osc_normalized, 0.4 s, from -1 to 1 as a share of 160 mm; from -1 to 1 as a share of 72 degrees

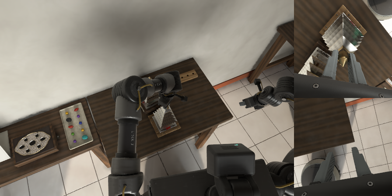R 476 -399 1053, 35 8 -93, 20 -98 0, 36. L 546 13 1025, 0 0 -100, -71 70 0, 21. Base. Camera 39 190 2095, 47 -6 -88, -17 -99 -2

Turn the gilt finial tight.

[0.000, 0.000, 0.000, 0.000, 0.000, 0.000, 0.35, 0.000, 0.000, 0.000, -0.003, -0.002, -0.260, 1.00, 0.000, 0.000, 0.000]
